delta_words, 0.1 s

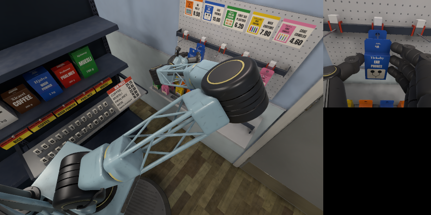R 157 522 798, 67 13 73, 73 0 -68, 52, tips 0 -39 176, 30 36 178, 0 37 178, -30 37 178. Base. Camera 835, -3 78 62, 100 4 0

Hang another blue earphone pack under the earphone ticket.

R right 10 up 3 away 10 cw 1 tipright 1 close 15t500502499i500501500m500497499r500498499 B500500500
